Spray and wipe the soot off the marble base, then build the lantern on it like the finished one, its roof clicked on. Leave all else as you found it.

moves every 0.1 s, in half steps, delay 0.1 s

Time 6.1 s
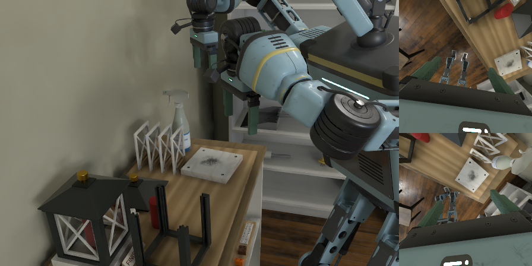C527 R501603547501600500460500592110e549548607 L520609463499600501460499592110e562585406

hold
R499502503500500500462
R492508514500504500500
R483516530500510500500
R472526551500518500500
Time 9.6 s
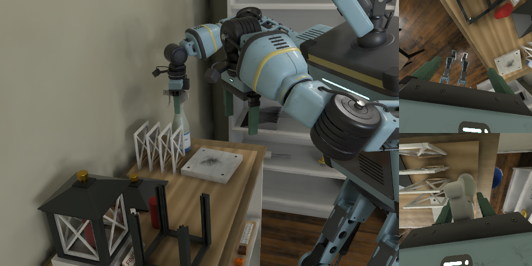C527 R474655595499600500512500599038e544580622 L521609463499600501460499592110e562585406

R502506499500500500462
hold
hold
hold
R500486500 L503510514506498498460e503498497
R506466498499502496500 L509520531515496494460e505496492
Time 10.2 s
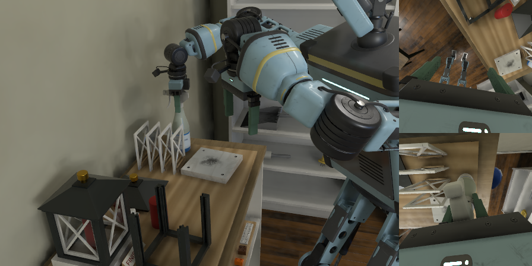C527 R474655595499600500512500599033e544580622 L521609464499600501460499592109e562585406

R529448487498500490500 L516530548523494493460e505500490
R560446473500500483500 L520540559529492491460e500522489
R582460461498500477500 L523544566533490490460e495544493
R595478456496500472500 L521544569534490489460
R598486455497500469500 L520542570535492491460
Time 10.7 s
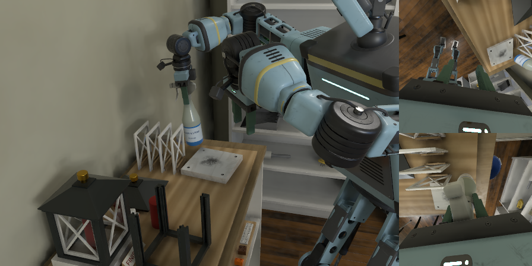C527 R488644588514599498512500599033e549576623 L525619479506596526452480586037e562592404

R600488454497498469500 L520544570533492492470
R602486453496498467500e511482500 L521544569533490490500
R602486453496500467500 L521542569534490489500
R603490455497500469500 L521542567535492491500
R601496456496500467500 L521542567533492490500
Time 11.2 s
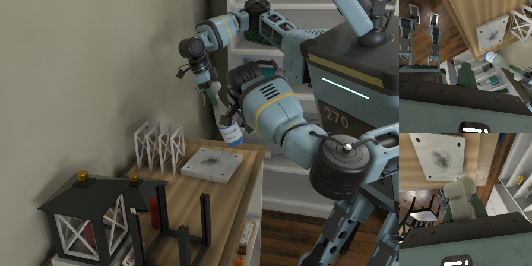C527 R516642576542591495511500599033e552572624 L531631498511582556443459571000e562612405

R600500454498500467500 L521540567533490490500
R600504454498500467500 L519540568533490492500
R600504454496498467500 L518540566533492492500
R600502454496498465500 L520540565533492490500
R598502455496500467500 L520538565534490489500
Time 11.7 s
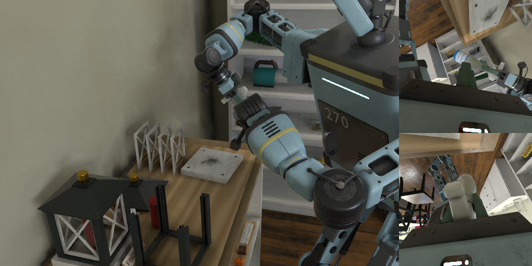C527 R543642563566574494510500599033e550576624 L536642517512560579433446551000e567633410

R593502459497500469500 L520538565534490489500
R574500468497500474500 L519538563533490490500e535574532
R551500477497500480500 L517538564533490492500e540572538
R526500488 L517536564533490492500e545574547
R507498497500500494500 L517536562533492490500e552572553
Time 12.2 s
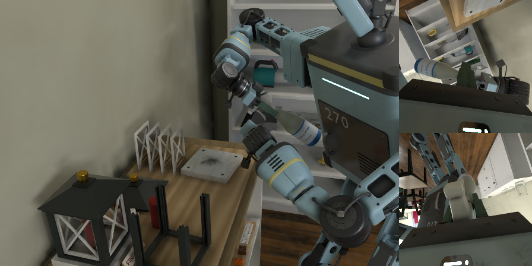C527 R562643554581559492510500600033e547584624 L541653534509530595424440526000e578655420

L518530559531492491500
L514520555527492492500
L514510550516496496500
R503498501500500496500 L515500546
L514494542
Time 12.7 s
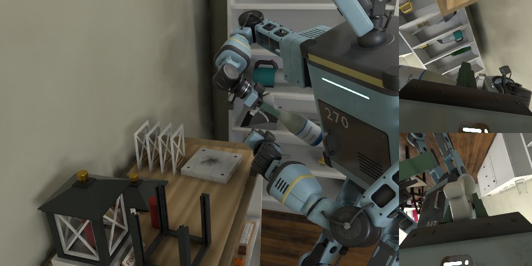C527 R562643554581558492510500599033e547584624 L545658550505508600419442508000e587665434

L511492534500498500500
R500498500499500496500 L507494519
L504498505
hold
hold
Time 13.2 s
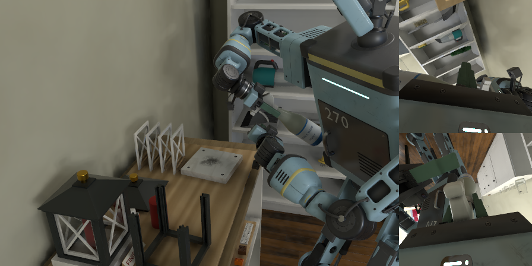C527 R562643554581558492510500599033e547585625 L547657556504508600419442508000e586665437

L507488506499500498500
L513478512499500496500
L518472508499500496500
L522470500
L521470499
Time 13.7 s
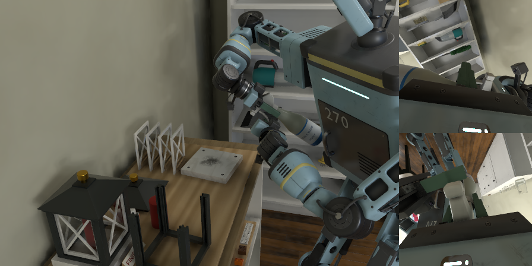C527 R562643554581557492510500600033e547585625 L551652558504509600418444508000e584663436

R500498500 L515476499e490492491
L490512502e500500504
L469544503502502499500e511510519
L484524502
L510488498
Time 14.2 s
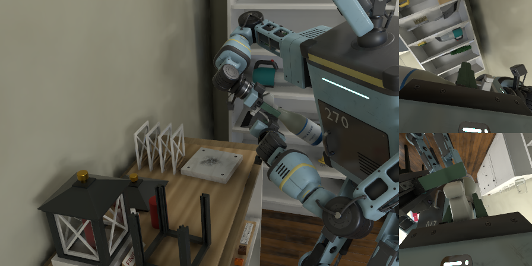C527 R562643554581558492510500599033e547585625 L549654558505508600418444508000e584664437

L525466497
L525464497
L516474498
hold
hold
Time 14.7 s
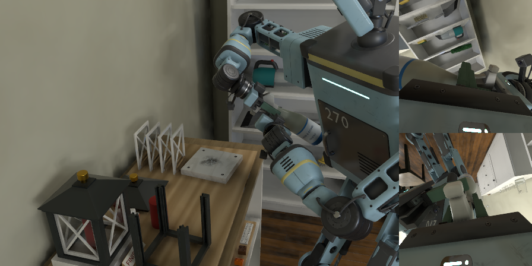C527 R563643554582557492510500600033e547585625 L553648557504509600418444508000e582662435

L494506489
L485518476
L472534459
R495500504 L464544449
R479496512501500504500 L469540456
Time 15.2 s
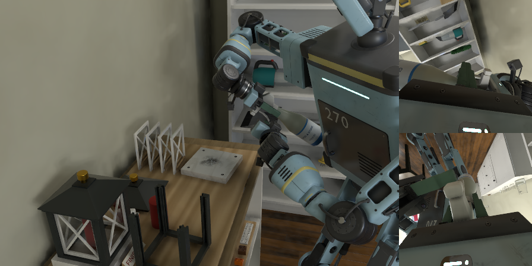C527 R562643554581558492510500599033e547585625 L548655550504508600418444508000e586664431

R458492520502500510500 L479528472
R435488531503500518500 L489514487
R414486543502500523500
R404484546503500526500e518456497 L500502500
R402484547504502528500
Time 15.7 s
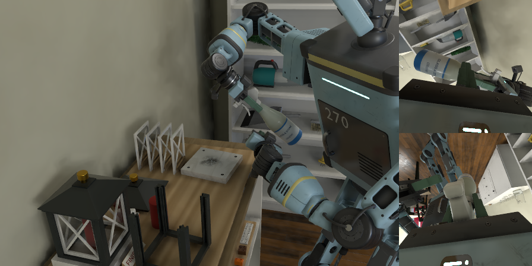C527 R543641563568573493510500599033e551574624 L545659546505508600418444508000e587666430

R400486546502500529500
R400488546502500527500
R400490546502500529500
R400492546502500529500
R398494547502502529500
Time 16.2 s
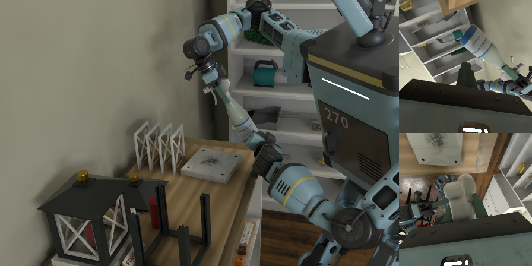C527 R515638576543590495511500599033e552572624 L545659546504508600418444508000e587666430

R398496547502502529500
R398498547502500529500
R398502547505500530500
R397514545503500531500e487504494
R405524542502500529500
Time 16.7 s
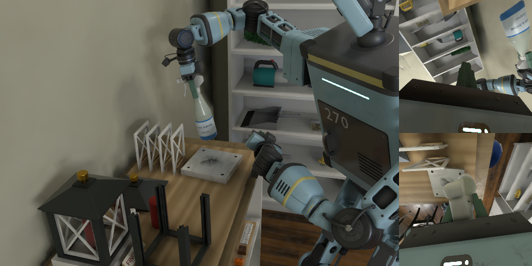C527 R486639589515599498511501599033e548574622 L545659546504508600418444508000e587666430

R425536534503500525500
R449548523503500520500
R472548511
R489542504499500503500
R496538500
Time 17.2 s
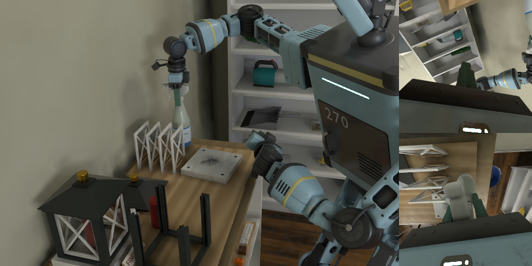C527 R474651595500600500512500599033e545579622 L545659546504508600418444508000e587666430

R499532498
R502518499
hold
hold
R500502500
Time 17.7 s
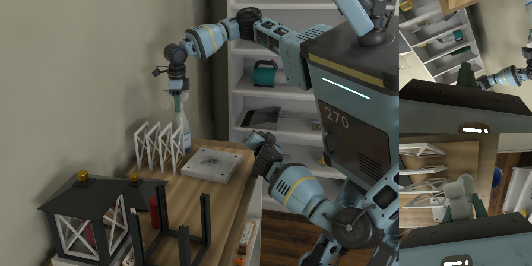C527 R474655595500600500511501599033e544581622 L545659546504508600418444508000e588665430

R500504500501500502531
R500500500
R500498500
R500496500
R500492500
R500478500
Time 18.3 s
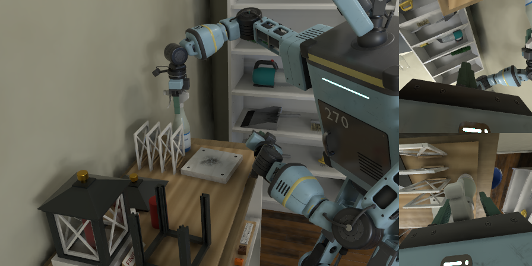C527 R474654595499600500511500599064e545581622 L545659546504508600418444508000e588666430

R500462500
R500438500
R500420500
R502412499
R503418501
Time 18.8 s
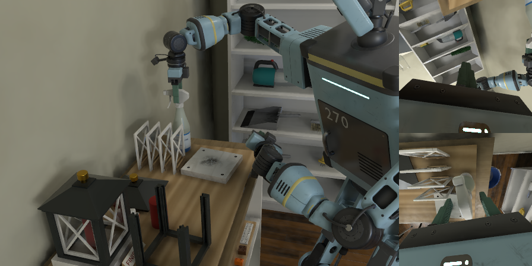C527 R474639595498600500512500599064e547575622 L545659546504508600418444508000e587666430

R500436500
R500458500
R500480500
R500494500
hold
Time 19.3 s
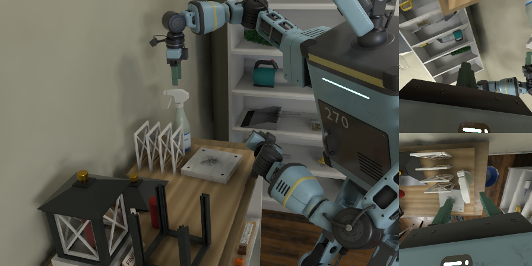C527 R474626595499600500511500599064e548570621 L545659546504508600418444508000e588666430

hold
B500500498
B501499492
B502498484
B502496475
B503495466
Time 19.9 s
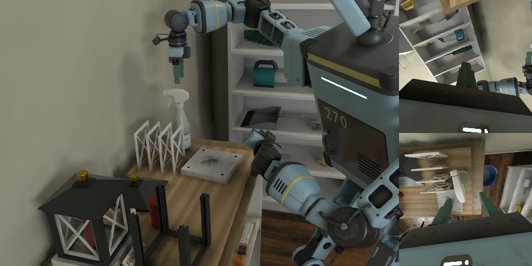C527 R478626602499600500516500599064e552570625 L546659550509508599418444512000e583666432

B503494458
B504493451
B505492445
B505491439
B505490433
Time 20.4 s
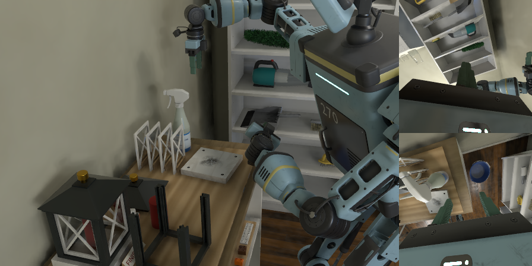C527 R497626632499600500535500594064e575571639 L554659567528508596422444528000e567666444

B505490429
B506489425
B506488423
B506488421
B506488420
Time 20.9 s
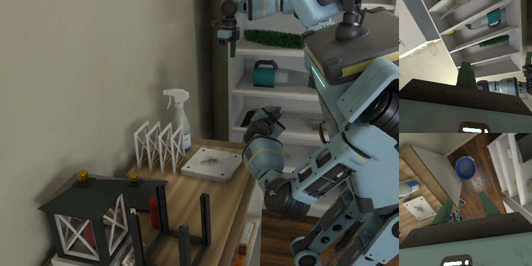C527 R535626667499600500560500580064e612571651 L571659588555508583433444549000e549666467

B506488419
B506489420
B506489423
B506489426
B506490430
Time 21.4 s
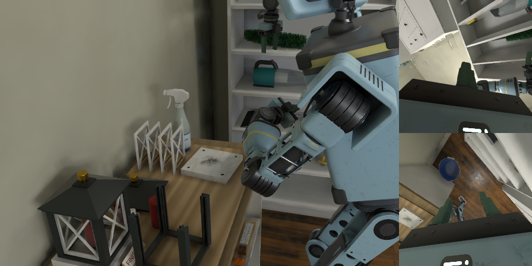C527 R584626690499600501582501558064e653571652 L595659605577508563451444567000e537666495

B505491435
B505491439
B505492445
B504493453
B503494461
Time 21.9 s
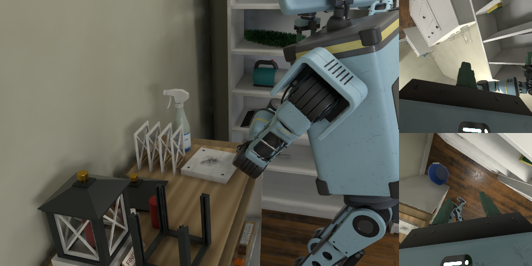C527 R624626698499600501592501538064e682571645 L615659612589508544467444576000e534666518

B502495468
B502497476
B502498485
B501499493
hold
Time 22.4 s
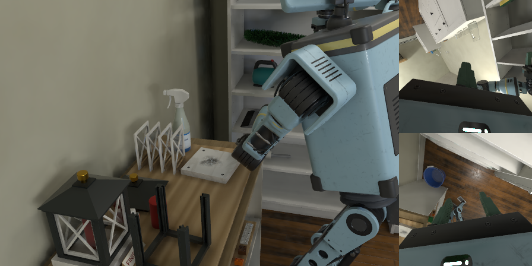C527 R638626698499600501595500531064e692571641 L623659613593508537474444578000e534666526

hold
R503496480500500500513 L479496491494496502540
R504492458 L457494482489492504540
R505486432e536498471 L434490471485488506540
R506482414e540484459 L416488465481484507540
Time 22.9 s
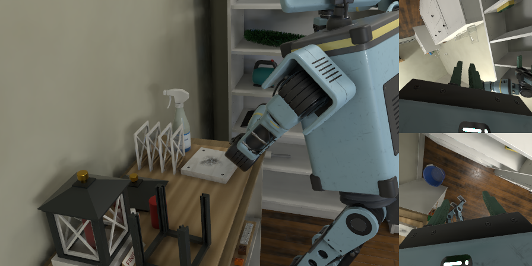C527 R639625689499600501595500531077e697571637 L614658609590514542470449581031e525663522

R510480407497500499500e540478453 L406486460478482508540
R510482407e535474451 L404484459476482509531
R508486424 L402484460476482509500
R506490449 L404486459475482507500
R503496473 L402486460475482507500
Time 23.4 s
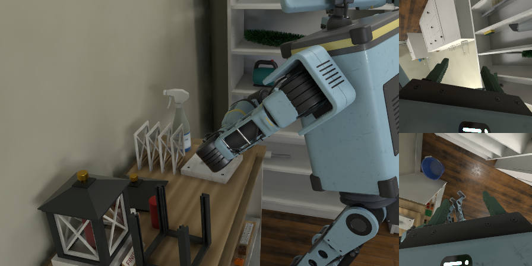C527 R641620668500600501595500531077e706566626 L587653598580531552459464584076e503653507

R501498491 L402484460476482509500
L402486460476482509500
L401486458476482509500
L404488455476482509500e458442434
L403492453476482509500e464442432
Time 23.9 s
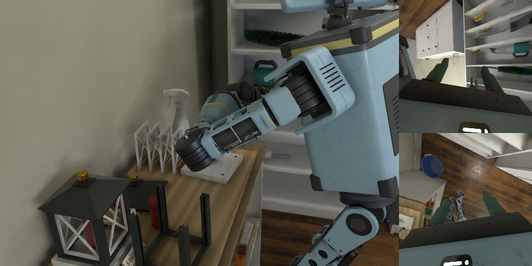C527 R641620667500600500595500531077e706565625 L562649587568549556448478583076e491643492

L403494451476482509500e474446431
L406498448476482509500e480450430
L405498446478482510500
L405502441476482509500
L407502441476482509500
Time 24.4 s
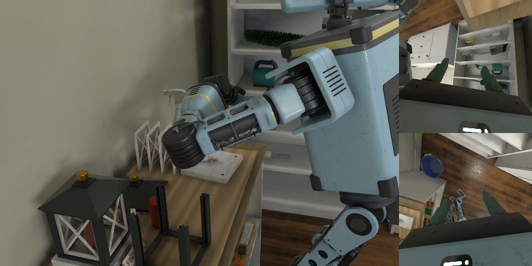C527 R641620667500600500595500531077e706565625 L533648571551568553434492574076e484625469

L407504441476482509500
L407504439476482509500
L409506438476482511500
L408508436476480511500
L408508436476480509500
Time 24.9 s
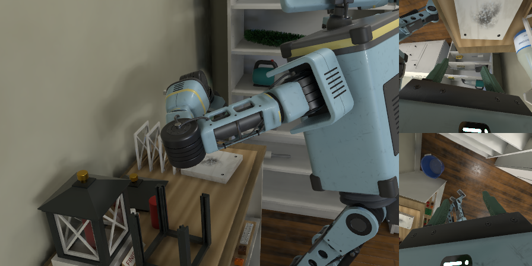C527 R641620667500600500595500531077e706565625 L507650554535583543421501562076e486615454

L412512435476482509500
L413518432476482509500
L414522430476482509500
L418526428474482510500
L419530426474482512500e510480475
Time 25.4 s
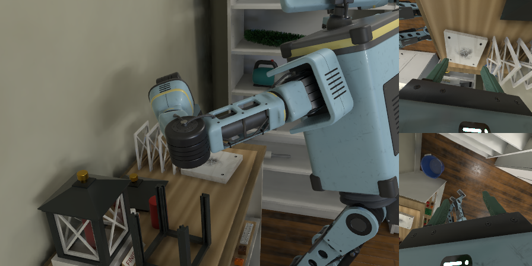C527 R641620667500600500595500531077e706565625 L483655534521594528411507546076e489610445

L421532425476480511500
L423532424476480511500
L423532426476482509500
L423532424476482509500
L423534424476482509500
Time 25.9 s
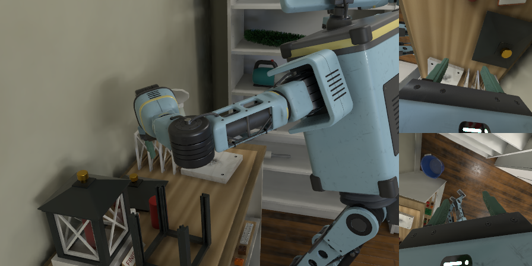C527 R641620667500600500595500531077e706565625 L461663514509599508404507527076e491608441

L423532424474482512500
L423530426474482512500
L425530425476482511500
L428530429478482508500
L442524443481486507500
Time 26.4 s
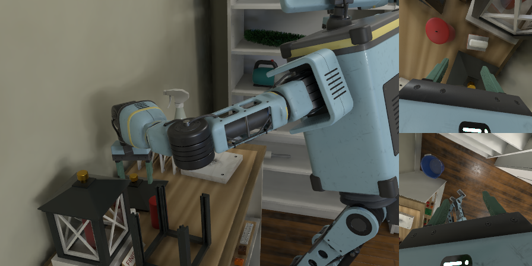C527 R641620667500600500595500531077e706565625 L440672493501599487400502508076e490610443

L460518462488492507500
L478508481493496505500
hold
hold
L501500502
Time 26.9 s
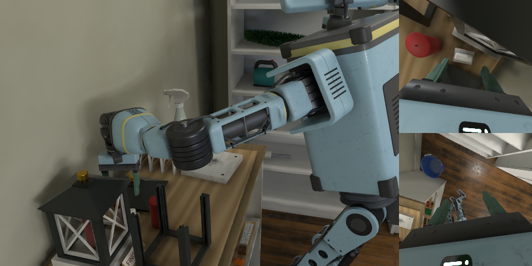C527 R641620667500600500595500531077e706565625 L435674487499598481400500504076e490611444

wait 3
L499500503
hold
L501500502
hold
hold
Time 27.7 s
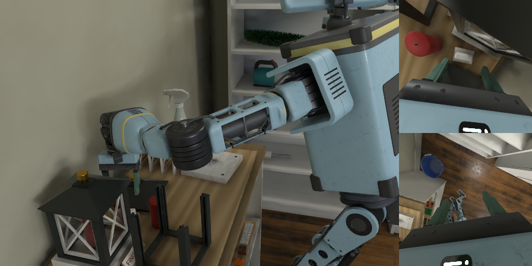C527 R641620667500600500595500531077e706565625 L435674488499598481400500504076e490612445

L501520497
L504540494498498501500
L505554492e501508502
L503560490e500508504
L501552491
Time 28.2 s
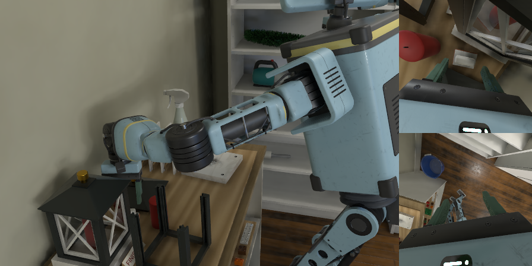C527 R641620667500600500595500531077e706565625 L435685486499598480400500503076e490614445

L501542491
L500522494
hold
hold
L501500502500500500460
L500500500500500500460
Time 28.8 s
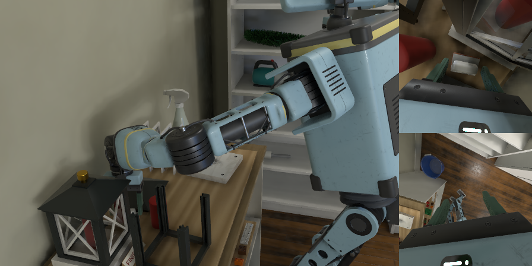C527 R641620667500600500595500531077e706565625 L436691485499598480400500503076e490615446

L500500500500500500460
L500500500500500500460
L500500500500500500490
L500500500500500500490
L500500500500500500490
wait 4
L502478506
L507456514
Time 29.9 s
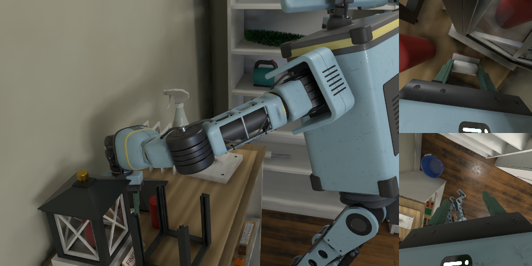C527 R641620667500600500595500531077e706565625 L436690485499598480400500503055e490615445

L527444533
L549444552
L562448564
L570456568
L573466569499508498500
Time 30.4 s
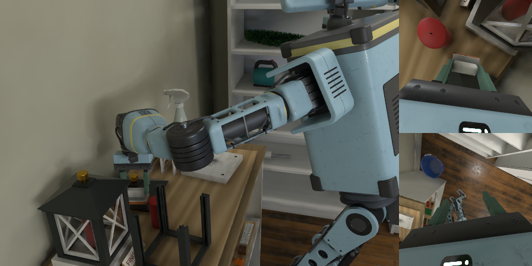C527 R641620667500600500595500531077e706565625 L447676497498598480400499503055e489612445

L573476571499518498500
L576486572501526497500e486506531
L577494574501532497500e484508538
L577498574499534498500e483516547
L577500574500534500500e484520553
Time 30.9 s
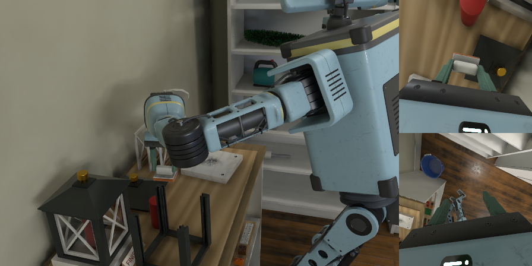C527 R641620667500600500595500531077e706565625 L468671517495598480403500525055e486615454

L575502575502532499500
L575504575501532497500
L576508572499534498500
L574514573500534500500
L574522573500534500500e497526582
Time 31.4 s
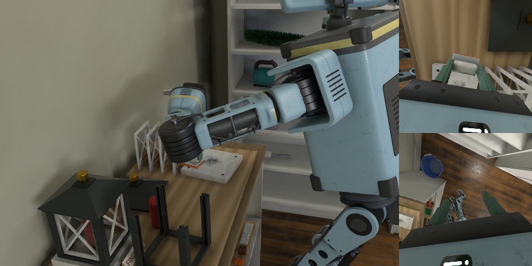C527 R641620667500600500595500531077e706565625 L489672538489598483416500555055e483623474

L573528569502532499500e503524582
L560530559502528499500
L547534545500522500500
L526538524
L507536508
